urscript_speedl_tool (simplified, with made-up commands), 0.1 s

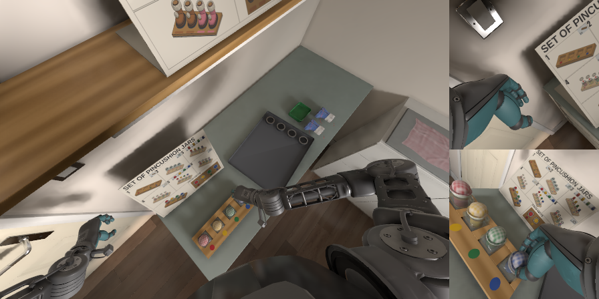R 82 771 45, 7 100 -3, -90 8 42, 34, tips 14 21 124, 24 69 126, 6 70 125, -10 43 56. L -449 663 -69, -2 100 0, 58 1 -82, 29, tips 15 -25 124, 24 -69 125, 6 -69 126, -10 -40 66. Base. Head -19 69. Camera 872, 0 93 36, 100 0 0

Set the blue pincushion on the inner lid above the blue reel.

right: speedl(in_tool([-0.002, -0.015, 0.001, -0.28, -0.02, 0.01]), a=5)
right: rq_move(205)
right: set_thumb([0.000, 0.000, 0.000])
right: set_index([0.000, 0.000, 0.000])
right: set_middle([0.000, 0.000, 0.000])
right: set_ring([0.000, 0.000, 0.000])
left: speedl(in_tool([0.000, 0.000, 0.000, 0.00, 0.00, 0.00]), a=5)
left: rq_move(177)
left: set_thumb([0.000, 0.000, 0.000])
left: set_index([0.000, 0.000, 0.000])
left: set_middle([0.000, 0.000, 0.000])
left: set_ring([0.000, 0.000, 0.000])
set_base([0.000, 0.000, 0.00])
set_head([0.00, 0.00])
